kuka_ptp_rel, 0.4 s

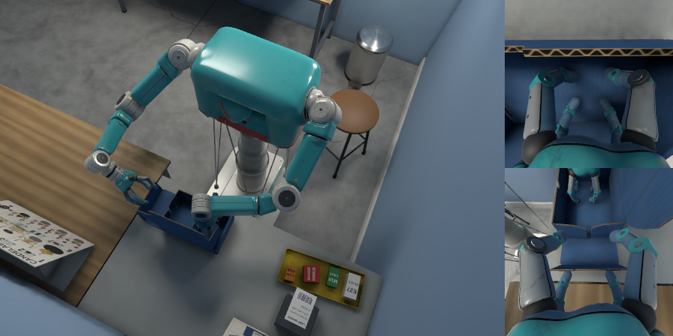R joints 37 37 -17 80 92 -89 67, 498 -208 112, -4 76 -65, 72 -43 -54, 82, tips 0 -47 123, 46 0 123, 0 49 123, -51 0 123. L joints 63 14 -63 70 61 -89 21, 473 33 13, -1 1 -100, -74 67 1, 53, tips 0 38 122, 30 0 121, 0 -28 121, -32 0 121. Torso joints 442. Base. Camera 806 362 1435, -40 -18 -90, -45 89 2

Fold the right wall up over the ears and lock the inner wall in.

R: PTP_REL {A1 4.30, A2 -4.81, A3 -3.44, A4 6.11, A5 -3.56, A6 2.61, A7 11.55}
R: GRIP(78.5)
R: SET_middle({middle_x 0.0, middle_y -1.5, middle_z 0.6})
R: SET_ring({ring_x 3.7, ring_y 0.0, ring_z -0.3})
L: GRIP(57.2)
